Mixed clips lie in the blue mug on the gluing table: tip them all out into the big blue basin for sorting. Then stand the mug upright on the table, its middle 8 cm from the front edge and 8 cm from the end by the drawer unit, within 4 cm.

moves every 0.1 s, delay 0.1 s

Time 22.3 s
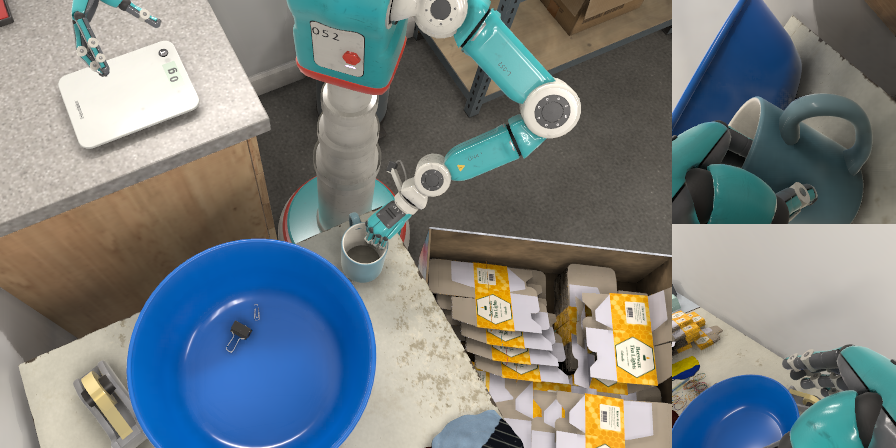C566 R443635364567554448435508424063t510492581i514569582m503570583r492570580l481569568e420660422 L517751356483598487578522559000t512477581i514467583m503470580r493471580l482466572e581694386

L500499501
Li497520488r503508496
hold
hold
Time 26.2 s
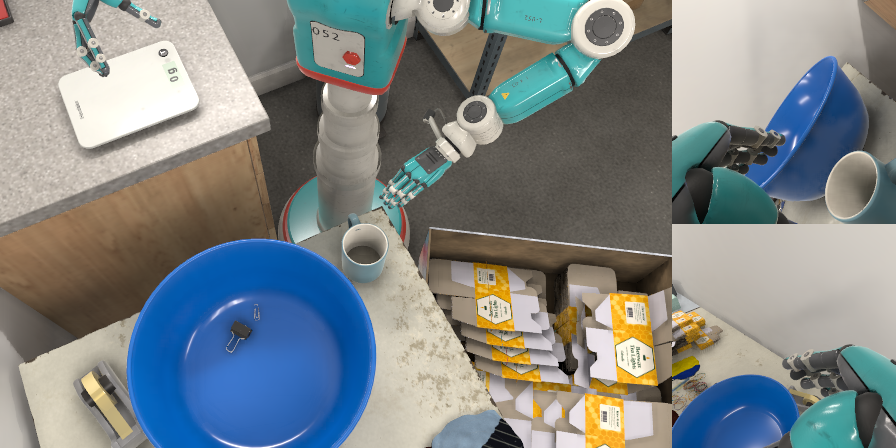C566 R443635364567554448435508424063t510492581i514569582m503570583r492570580l481569568e420660422 L527719363464589473572545553063t510508581i514431582m502431582r492430580l482433568e594670402

hold
hold
hold
hold
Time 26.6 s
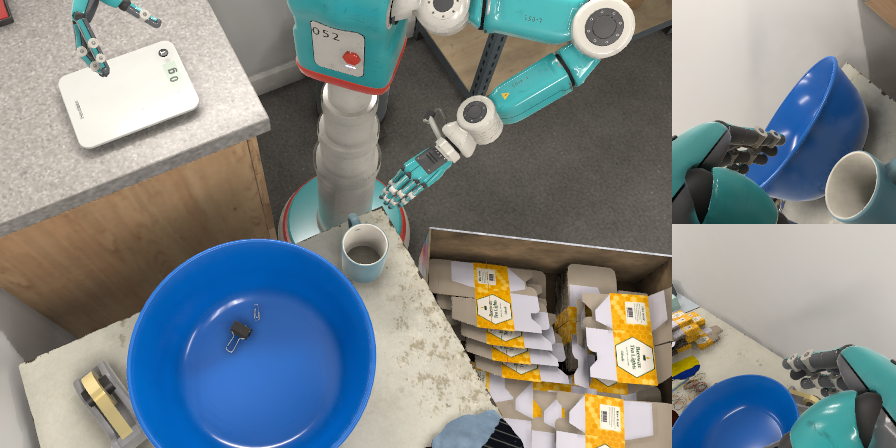C566 R443635364567554448435508424063t510492581i514569582m503570583r492570580l481569568e420660422 L527719363464589473572545553063t510508581i514431582m502431582r492430580l482433568e594670402

done
